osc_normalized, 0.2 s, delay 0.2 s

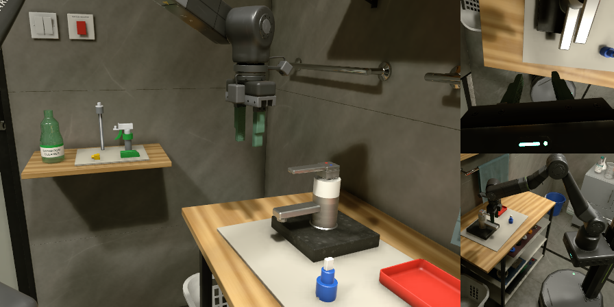R 639 -168 232, 0 0 -100, -44 -90 0, 49. Camera -60 -506 410, 85 46 -26, 48 -88 1

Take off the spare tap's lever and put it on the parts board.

[0.123, -0.255, -0.039, 0.003, -0.012, -0.098, 0.11]
